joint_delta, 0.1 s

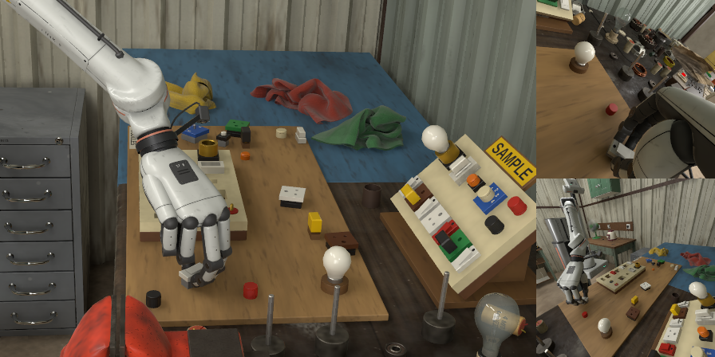R joints 39 7 118 -51 34 58, 461 -398 42, 0 0 -100, 29 -96 0, 19, tips 21 45 176, 34 85 178, 8 86 178, -14 57 86, -30 57 77. Torso joints 329. Base. Camera 56 -1556 755, 37 83 -41, 92 -38 6

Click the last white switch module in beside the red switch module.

R494492494502522496485t502516495i499492498m500492497r500501497l500501498 B500500500
